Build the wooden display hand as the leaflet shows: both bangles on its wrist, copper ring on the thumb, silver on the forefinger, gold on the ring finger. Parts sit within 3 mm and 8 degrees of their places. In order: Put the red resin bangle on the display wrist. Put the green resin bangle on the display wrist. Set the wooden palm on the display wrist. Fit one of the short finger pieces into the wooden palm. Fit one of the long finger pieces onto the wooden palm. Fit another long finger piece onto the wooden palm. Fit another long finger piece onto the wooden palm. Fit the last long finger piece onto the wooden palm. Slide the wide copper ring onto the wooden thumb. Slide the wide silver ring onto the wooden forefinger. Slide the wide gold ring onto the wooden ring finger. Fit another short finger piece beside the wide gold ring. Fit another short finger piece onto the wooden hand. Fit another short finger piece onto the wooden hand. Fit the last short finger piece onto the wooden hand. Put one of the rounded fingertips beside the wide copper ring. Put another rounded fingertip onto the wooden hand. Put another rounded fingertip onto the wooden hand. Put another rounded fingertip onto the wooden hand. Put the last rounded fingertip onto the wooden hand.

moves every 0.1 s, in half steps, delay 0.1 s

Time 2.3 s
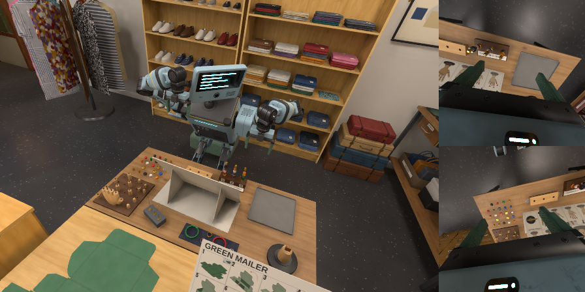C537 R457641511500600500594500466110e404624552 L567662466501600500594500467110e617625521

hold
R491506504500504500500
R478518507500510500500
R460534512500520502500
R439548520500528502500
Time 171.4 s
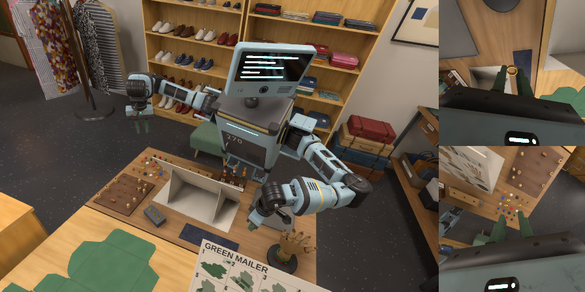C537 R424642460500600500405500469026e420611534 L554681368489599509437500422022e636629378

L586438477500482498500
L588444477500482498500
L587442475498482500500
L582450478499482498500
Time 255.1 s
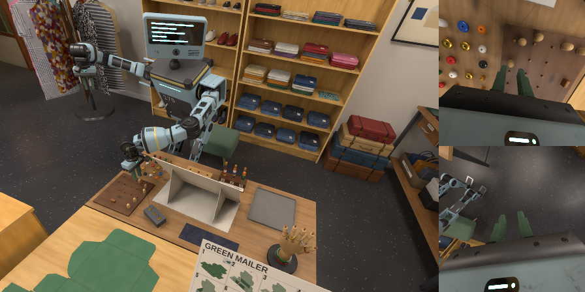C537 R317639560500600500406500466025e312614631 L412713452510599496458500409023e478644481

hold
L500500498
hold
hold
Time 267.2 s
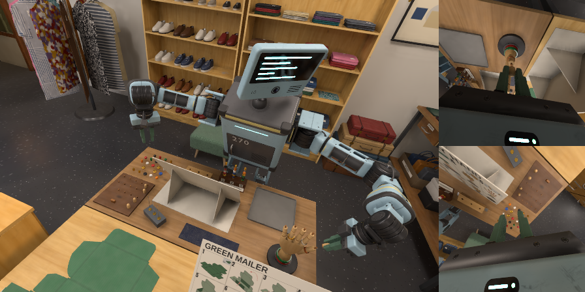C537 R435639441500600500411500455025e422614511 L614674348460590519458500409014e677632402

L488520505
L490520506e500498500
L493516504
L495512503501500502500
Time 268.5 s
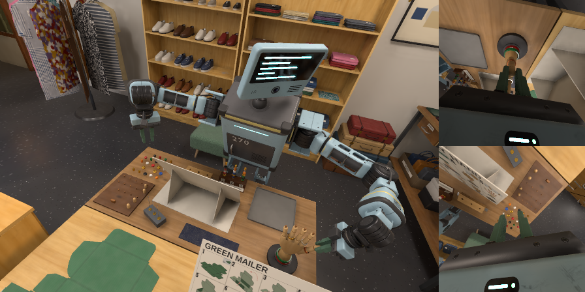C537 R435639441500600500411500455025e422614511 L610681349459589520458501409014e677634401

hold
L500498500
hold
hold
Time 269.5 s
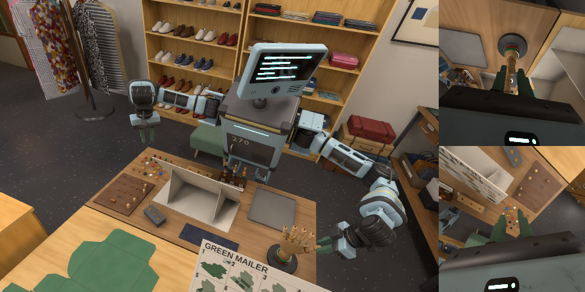C537 R435639441500600500411500455025e422614511 L611679349460589520458501409023e677634401

L534442521488500474500
L529452547486500467500
L522470568484500467500
L515484578484500467500
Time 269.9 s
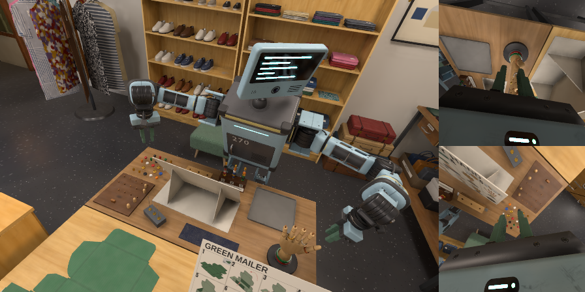C537 R435639441500600500411500455025e422614511 L617668356477597511458501409023e680630405

L511492579485500469500
L508496566488500474500
L505498547492500482500
L502500525
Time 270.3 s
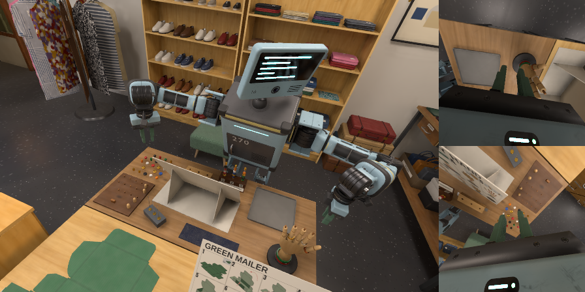C537 R435639441500600500411500455025e422614511 L620666371497600500458499409023e685628410

L500500508500500498500
hold
L500500500
hold
B500497499
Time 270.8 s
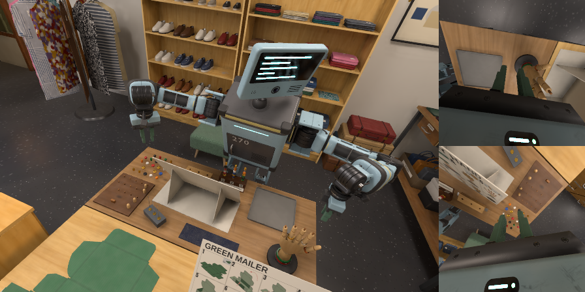C537 R435639441500600500411500455025e422614511 L620666373500600500458500409023e685628410

B500492499
B500485498
B500479497
B500474496
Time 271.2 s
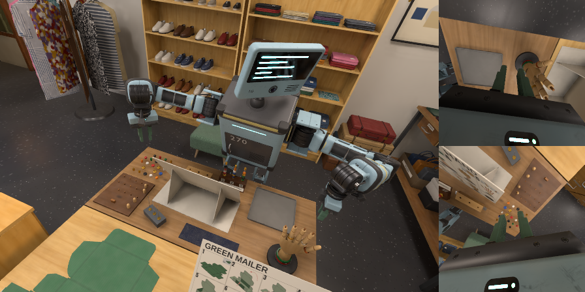C537 R431639443500600500411500455025e419614513 L616666374499600500458500409023e682628411

B499471496
B499468495
B499465495
B500464495
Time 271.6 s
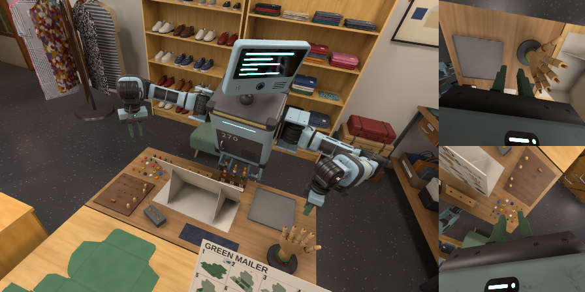C537 R418639451500600500410500456025e408614520 L602666379499600500457500410023e670628415

B500465495
B500467495
B499469495
B499473496
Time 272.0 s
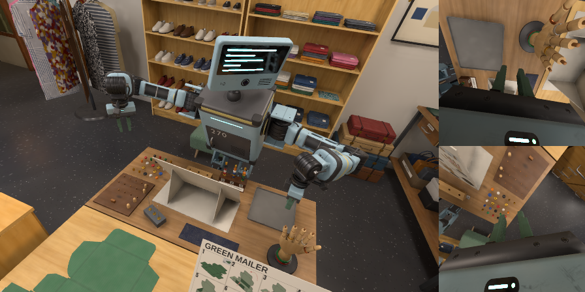C537 R403639459500600500409500458025e394614528 L586666385500600500455500411023e654628419

B500477496
B500482497
B500488498
B500494499
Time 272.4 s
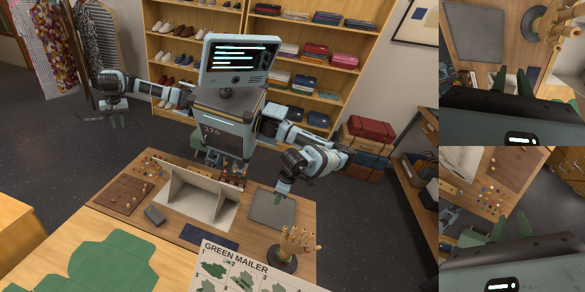C537 R394640465500600500409500459025e385614535 L576665388500600500454500411023e644628423

hold
hold
hold
hold
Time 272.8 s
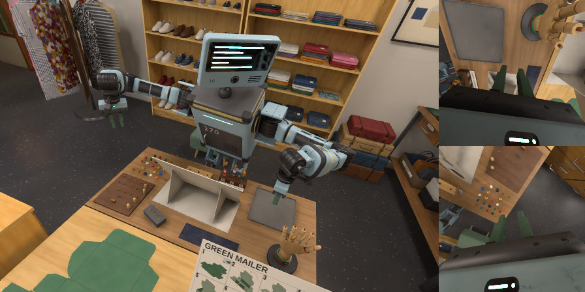C537 R394639465500600500409500459025e383614536 L575666389500600500454500411023e642628423

R500502500500502500497
R507514496500512498500
R515530489500522498500
R519540484500530498500
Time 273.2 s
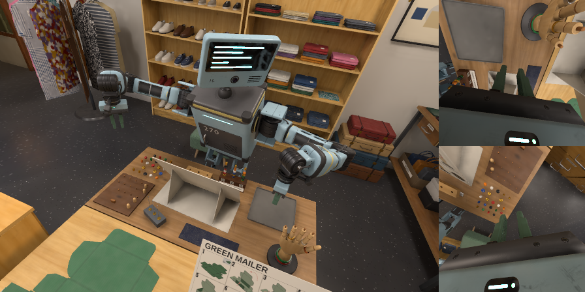C537 R395641465501600500407501464022e383614535 L575666389500600500454500411023e642628423

R521544483501534496500
R523546483501536496500
R523546483501536496500
R521546483501536496500
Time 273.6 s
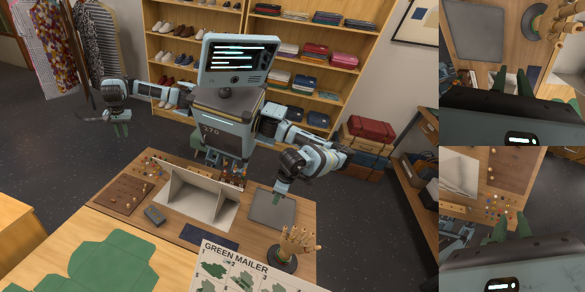C537 R399651461503600500401503489022e383617533 L575666389500600500454500411023e642628423

R523546483503536497500
R523546483502536499500
R521546483502536499500
R521546483503536497500e500502485
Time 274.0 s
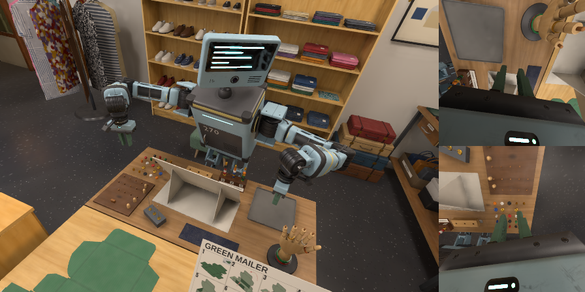C537 R404661457505600501402505517022e383619530 L575666389500600500454500411023e642628423

R523546483501536496500
R523546483501536496500
R522548485503536497500
R520546485505536497500
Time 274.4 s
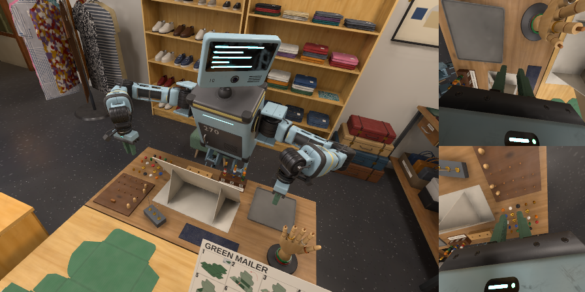C537 R409672453509600501410507543022e383620527 L575666389500600500454500411023e642628423

R520546485505536497500
R521546483503536497500
R522546485502536499500
R520548485504536499500
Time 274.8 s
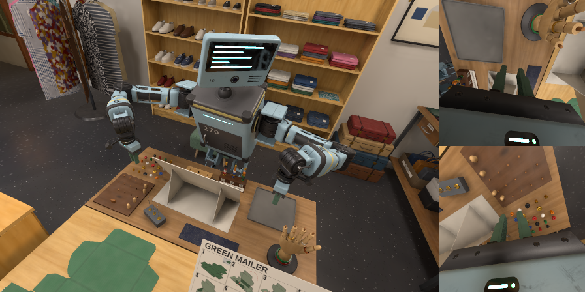C537 R413682450511599502426507566022e383623522 L575666389500600500454500411023e642628423

R520548485505536497500
R520548487505536497500
R520548487505536497500e504510478
R519548488505536497500
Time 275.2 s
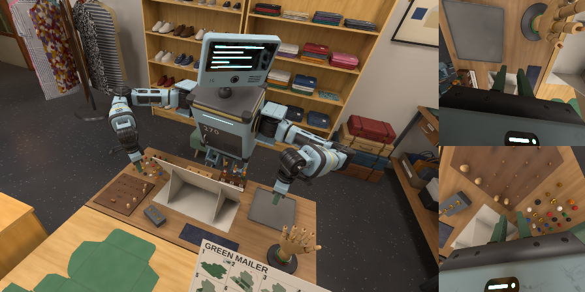C537 R418692447513599502446505584022e383627517 L575666389500600500454500411023e642628423

R519548488505536497500
R517550490507536498500
R517550492507534498500
R513546497504526499500
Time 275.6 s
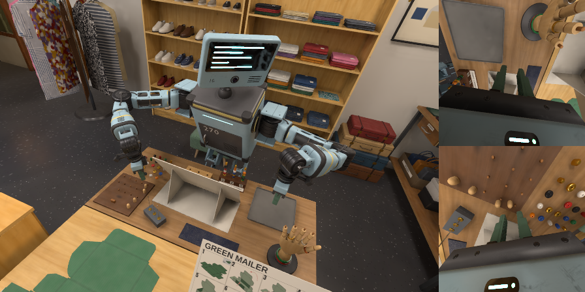C537 R422703444516599503471502596022e385631512 L575666389500600500454500411023e642628423

R510540501502518499500
R506524500500510498500
R502508500500504500500
hold
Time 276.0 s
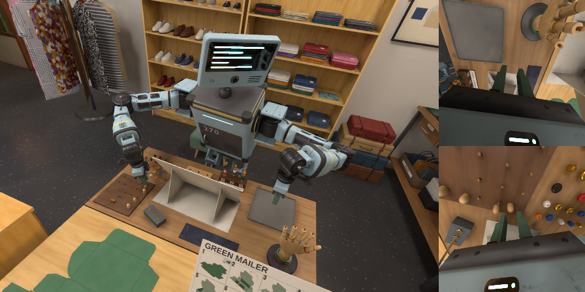C537 R423710444517598503483500599022e385634510 L575666389500600500454500411023e642628423

hold
hold
R496514499
R494526499
R496532499
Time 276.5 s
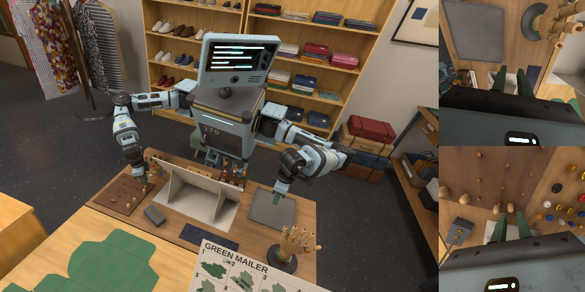C537 R423711444517599503483500599022e385635510 L575666389500600500454500411023e642628423

R498530500
R500520500
R500506500
hold
